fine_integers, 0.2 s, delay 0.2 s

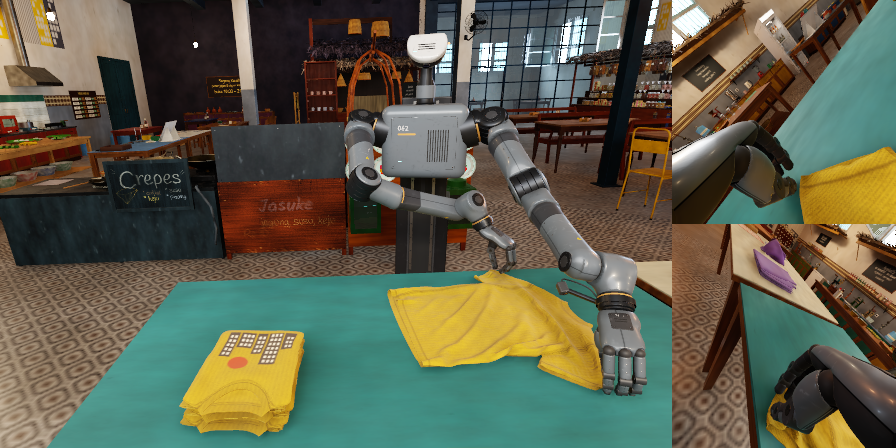R 267 259 829, 0 0 -100, 44 90 0, 12, tips 18 32 124, 25 60 125, 6 60 125, -14 60 121. L 781 384 828, 20 5 -98, -97 14 -19, 10, tips 17 -34 124, 25 -60 125, 6 -60 124, -14 -60 121. Base. Camera 1487 41 1367, -92 -24 -32, -24 97 -3
26657,25874,82865,7052,30584,-15,1164,1752,3215,12355,2468,6022,12502,560,6036,12495,-1378,6041,12083,78056,38396,82845,-19404,22262,-1401,978,1678,-3374,12383,2467,-6005,12489,560,-6000,12438,-1376,-6030,12132,0,0,0

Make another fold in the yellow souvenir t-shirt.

28676,23861,86791,5586,30892,39,1557,1672,3007,12354,2470,6338,12502,560,6327,12485,-1379,6358,12084,74889,38713,87197,-18229,23564,-1238,1547,1678,-3076,12383,2469,-6326,12490,560,-6312,12440,-1381,-6339,12133,3,0,6
